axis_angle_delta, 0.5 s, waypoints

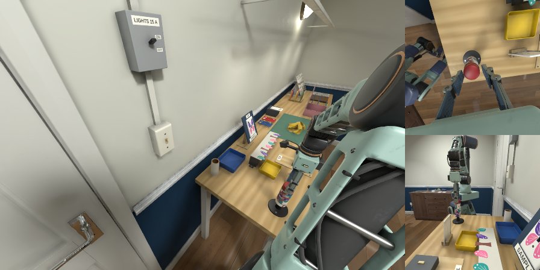R 315 -317 182, 1 1 -100, 72 -69 0, 54. Base. Camera 7 119 687, 82 -15 -56, -18 -98 0

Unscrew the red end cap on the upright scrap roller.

position: 0.0 0.0 0.0; rotation: 0.00 0.01 -1.00 68.0
base: 0.0 0.0 0.0
